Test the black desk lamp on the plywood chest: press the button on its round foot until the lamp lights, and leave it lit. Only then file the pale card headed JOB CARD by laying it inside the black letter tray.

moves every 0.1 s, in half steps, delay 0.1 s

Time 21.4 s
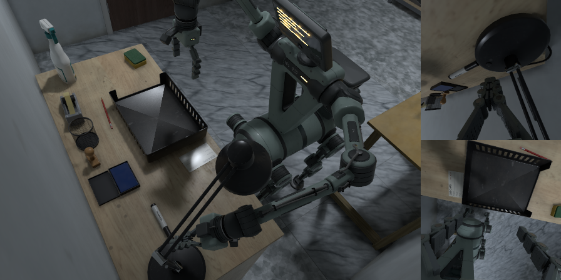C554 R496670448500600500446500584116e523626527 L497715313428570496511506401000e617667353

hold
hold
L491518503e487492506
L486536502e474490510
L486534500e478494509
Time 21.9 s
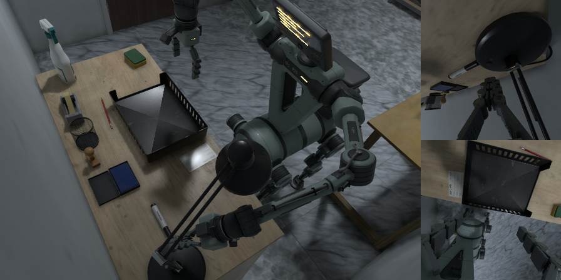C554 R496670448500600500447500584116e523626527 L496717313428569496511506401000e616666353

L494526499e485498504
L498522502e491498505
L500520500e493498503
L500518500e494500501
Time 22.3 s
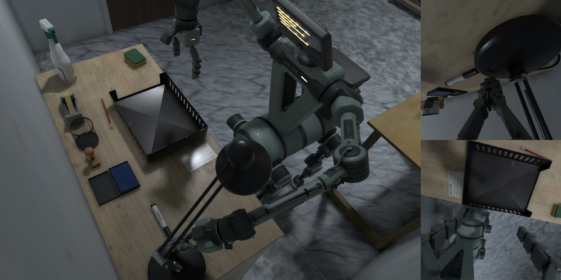C554 R496670448500600500447500584116e523626527 L494724313428569496511506401000e612665355

L500516500e494500501
L500514500e496500501
L500514500
hold
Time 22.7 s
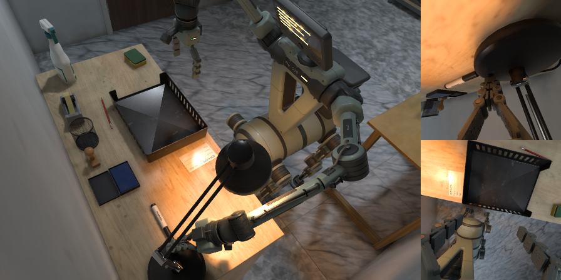C554 R496670448500600500446500584116e523626527 L494725313427569496511506401000e611665355

hold
R506516473498500502495 L508484499e512496498
R515534446497498506488 L523456497500500498516e531488495
R521542428494498509500 L548442493
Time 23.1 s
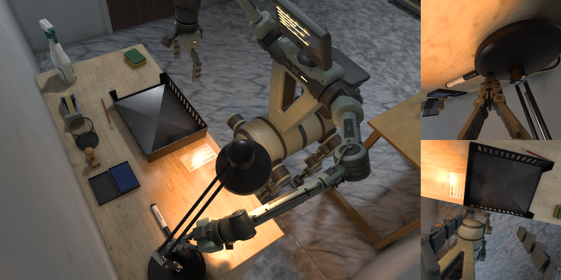C554 R497673444499600499446500584116e523626525 L495722313428569496511506401000e613664355

R522544423493498509481 L572448493500502500540
R523548419493496509500e504500448 L587474489500502500540
R523550417492496511490 L591500488502500498540
R523550419492498511500 L578510490502500498540
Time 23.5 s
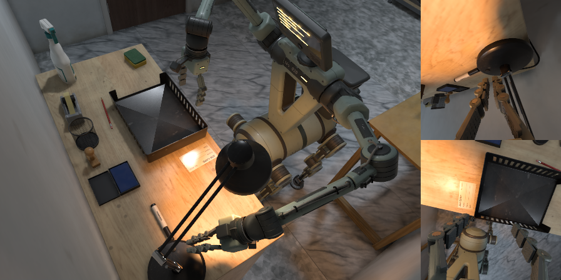C554 R501683426492600495444500583096e523626515 L512714311428569496511505401015e628659353

R523552421493498509490 L557510495500500500540
R520556422493498509500e509510443 L531508497500500500540
R520560426492498511500e513510445 L510502498500502498532
R518568434490498511500e510514451 L502500500500502498500
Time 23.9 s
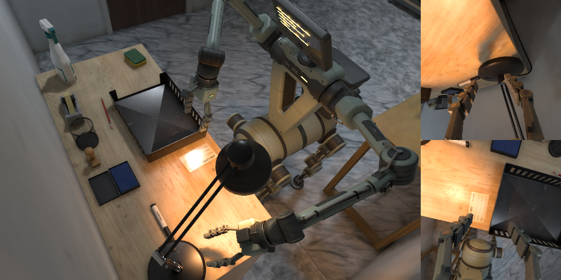C554 R507695409485598490443499582082e525629501 L522715310428569496511506401071e641660352

R515572442491496509500e507516455
R513564455493498507500e504516464
R509550471495498505500e502512476
R504526486497498504500e502506488
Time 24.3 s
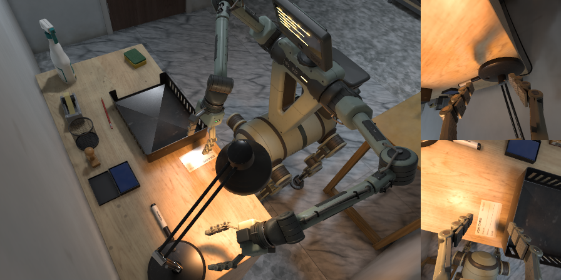C554 R510711397478596485442500581082e527633489 L522715310428570496510506401082e641660352

R501506496
hold
hold
R500524502
R500550502
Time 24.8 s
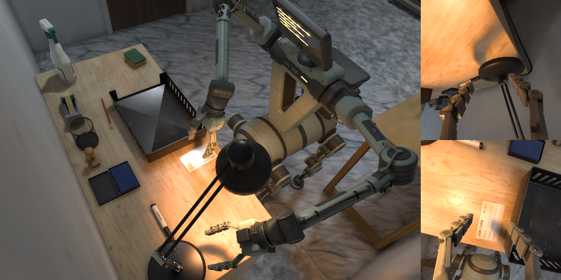C554 R510712396478596484441500581082e527634488 L522715310428570496510506401082e641660352

R500562502
R500558502
R500546502
R498534502
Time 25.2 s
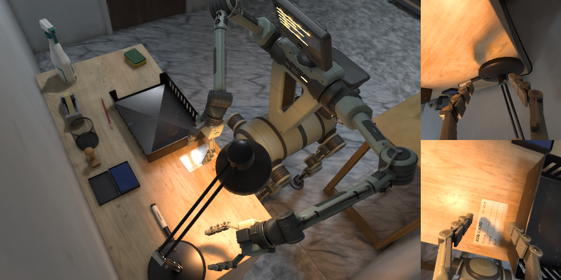C554 R510724397478596484441500581082e525637487 L522715310428570496510506401082e641660352

R499524504e501502494
R500518502
R500512502
R498510502
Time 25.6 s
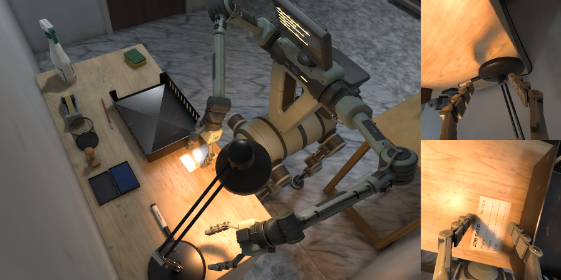C554 R510730397478596484441500581082e524638485 L522715310428570496510506401082e641660352

hold
hold
R500504500500502500490
hold
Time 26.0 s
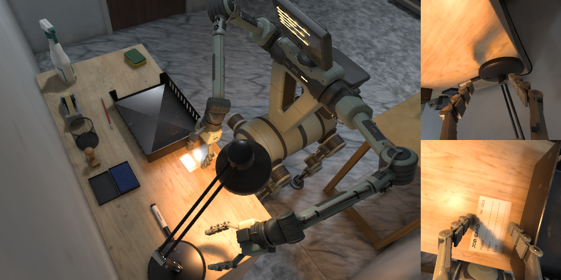C554 R510731397478596484441500581083e524638485 L522715310428570496510506401082e641660352

R500504500500500500500
hold
hold
hold
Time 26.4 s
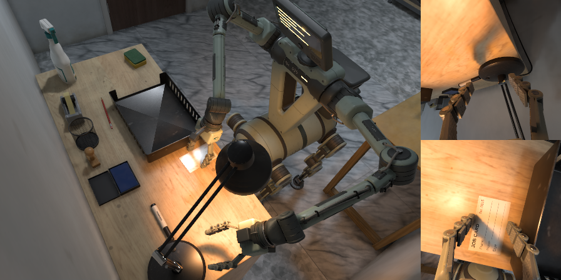C554 R510731397477596484442500581075e524638485 L522715310428569496510506401082e641660352

hold
R498508500500500500497
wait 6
R500480500
R500452498
R503424496
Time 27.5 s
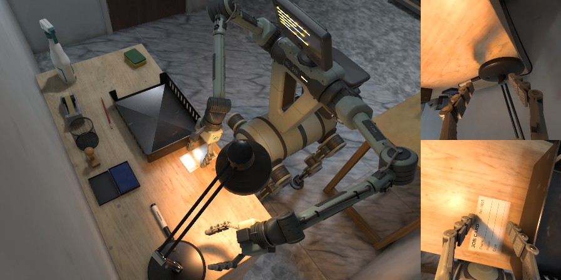C554 R510729397478596484442500581075e524638486 L522715310428570496510506401082e641660352

R505416497e516474515
R502430498e517478511
R500450498e511486508
R500474498
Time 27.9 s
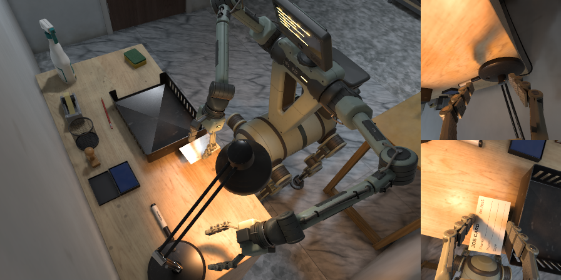C554 R511712396478596484442500581075e527632489 L522715310428570496510506401082e641661352

R500492498
hold
hold
R476490523
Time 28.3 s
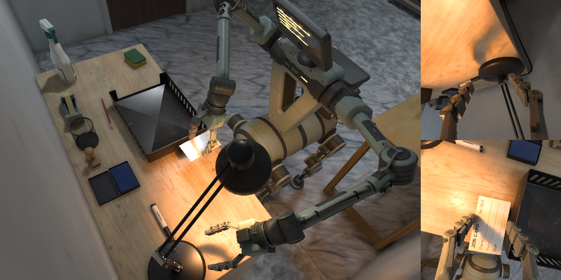C554 R510709396478596484442500581075e528632489 L522715310428570496510506401082e641660352

R452478547
R433478564
R428486572e471498568 L500500500
R424494573e473500569
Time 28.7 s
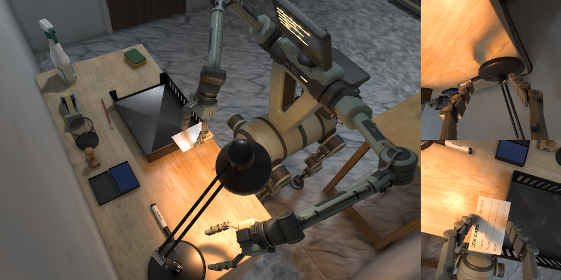C554 R499706407478596484442500581075e522631503 L522715310428570496510506401082e641660352

R424498573
R423502575e461528569
R423506575
R428518570e464538561
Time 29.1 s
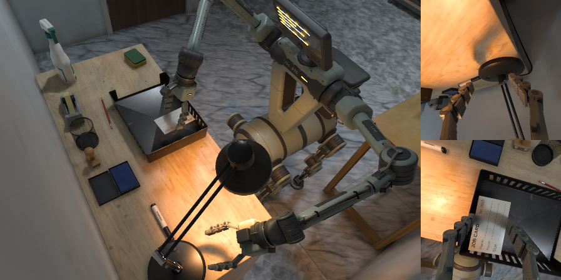C554 R482705424478596483442500581075e514636518 L522715310428570497510506401082e641661352

R438538559e464546551
R462568537
R486586514
R498572502
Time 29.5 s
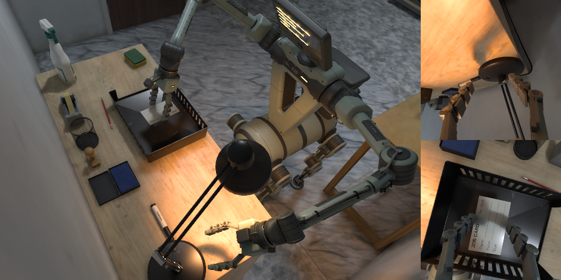C554 R471714435478596484442500581075e508644526 L522715310428570496510506401082e641660352

R500552500
R500536500e484530501
R500530500
R500520500
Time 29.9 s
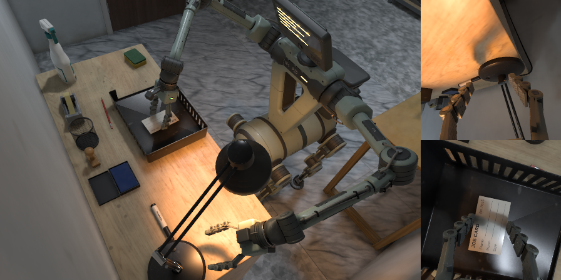C554 R471727435477596484442500581075e505650526 L522715310428570496510506401082e641660352

R502510498
hold
R500502500
hold
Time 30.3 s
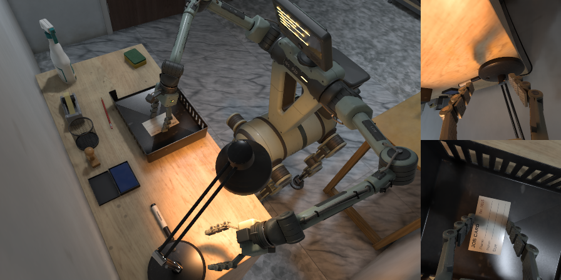C554 R471730435477596484442500581075e504652525 L522715310428570496510506401082e641660352

hold
R498502500500500500517
hold
R500502500
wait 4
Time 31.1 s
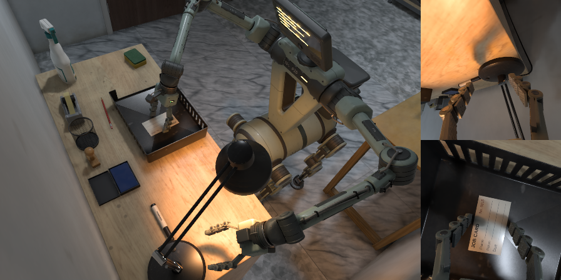C554 R471730435478596484442500581092e504652525 L522715310428570496510506401082e641660352

hold
R500486500
R500460500
R500436500
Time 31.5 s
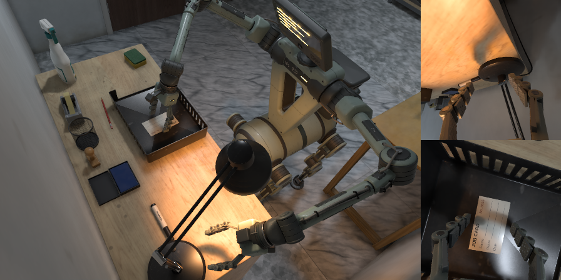C554 R471726435477596484442500581092e505650526 L522715310428570496510506401082e641660352

R500420500
R500416500e518470503
R500416500e518468499
R500424500
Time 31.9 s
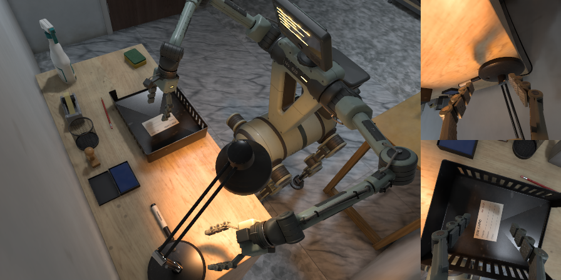C554 R471708435477596484442500581092e508644527 L522715310428570496510506401082e641660352

R500442500
R500464498
R500484498
hold
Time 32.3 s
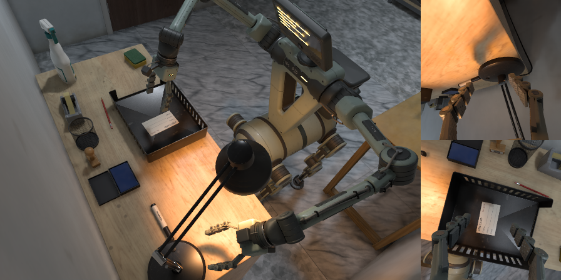C554 R471698435478596484442500581092e510642526 L522715310428570496510506401082e641660352

hold
hold
R500502500
hold
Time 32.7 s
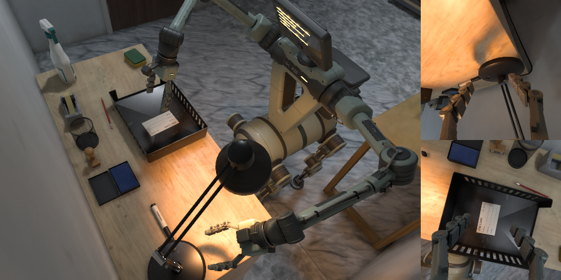C554 R471699435477596484442500581092e510642526 L522715310428570496510506401082e641660352

hold
hold
hold
hold
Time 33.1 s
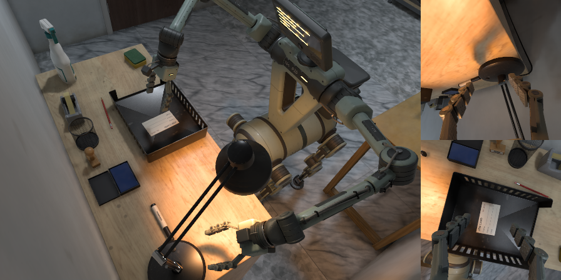C554 R471699435477596484442500581092e510642526 L522715310428570496510506401082e641660352

hold
hold
hold
hold
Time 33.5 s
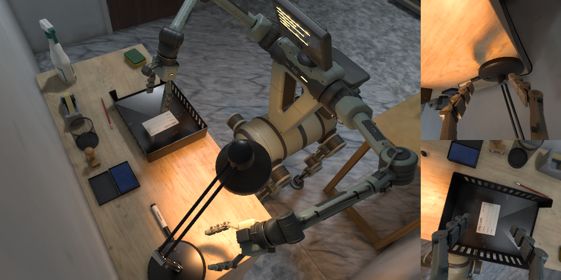C554 R471699435477596484442500581092e509642526 L522715310428570496510506401082e641660352

hold
hold
hold
hold
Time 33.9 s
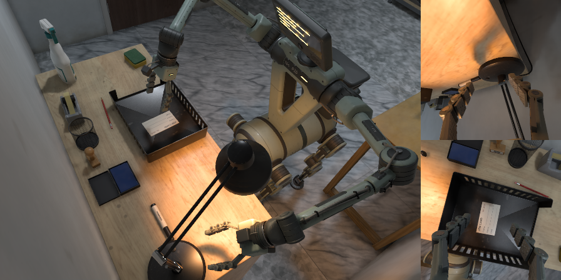C554 R471699435477596484442500581092e509642526 L522715310428570496510506401082e641660352

done
